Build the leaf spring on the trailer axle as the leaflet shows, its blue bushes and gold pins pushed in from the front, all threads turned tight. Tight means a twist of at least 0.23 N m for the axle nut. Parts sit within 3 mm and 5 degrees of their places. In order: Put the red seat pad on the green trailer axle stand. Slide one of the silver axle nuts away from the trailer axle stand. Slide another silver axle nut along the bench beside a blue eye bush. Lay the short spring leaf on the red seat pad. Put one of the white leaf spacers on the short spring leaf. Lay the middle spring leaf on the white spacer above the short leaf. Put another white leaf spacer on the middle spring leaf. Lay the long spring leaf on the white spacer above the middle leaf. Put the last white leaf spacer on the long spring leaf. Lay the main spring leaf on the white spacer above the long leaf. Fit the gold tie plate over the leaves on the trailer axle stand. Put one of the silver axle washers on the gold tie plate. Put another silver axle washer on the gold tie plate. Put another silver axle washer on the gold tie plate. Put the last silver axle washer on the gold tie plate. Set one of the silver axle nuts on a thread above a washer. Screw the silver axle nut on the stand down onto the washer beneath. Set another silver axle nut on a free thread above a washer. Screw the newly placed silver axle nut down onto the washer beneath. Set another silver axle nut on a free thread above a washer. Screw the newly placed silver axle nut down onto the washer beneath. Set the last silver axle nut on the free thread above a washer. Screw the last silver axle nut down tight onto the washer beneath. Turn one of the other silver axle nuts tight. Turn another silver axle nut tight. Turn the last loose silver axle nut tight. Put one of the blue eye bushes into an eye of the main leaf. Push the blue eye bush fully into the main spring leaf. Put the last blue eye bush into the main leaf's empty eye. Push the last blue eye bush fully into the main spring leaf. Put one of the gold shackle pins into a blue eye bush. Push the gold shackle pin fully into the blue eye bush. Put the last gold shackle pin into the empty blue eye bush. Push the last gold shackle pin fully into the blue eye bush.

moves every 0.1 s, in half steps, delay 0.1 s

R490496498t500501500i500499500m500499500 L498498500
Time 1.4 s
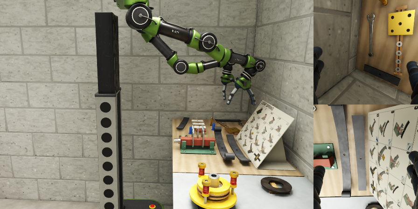C513 R625583614500600500600500500126t500425646i512574647m488574647e563496596 L637582688548588500412548500126t500575645i512426647m488426647e539536688

Rt500509500i500491500m500491500 L492500499501500496500
Rt500512500i500488500m500488500 L482502499499500492500
Rt500511500i500489500m500489500 L460506499500500480500
Rt500510499i500490499m500490499 L433510498500500465500
Rt500511500i500489500m500489500 L403506499500500451500
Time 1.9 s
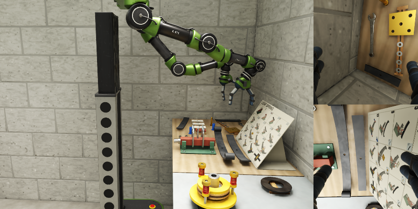C513 R625583614500600500600500501106t500438646i512561647m488561647e563497596 L634583688553585500415553500126t500575645i512426647m488426647e535540688

Rt500505500i500500499m500500499 L374496498500500441500
Rt500513501i500491501m500491501 L356478499501500435500
Rt500503500i500496500m500496500 L346462497500500433500
Rt500512500i500489501m500489501 L346444497499500435500
Rt500528495i500477498m500477498 L348430498501500437500
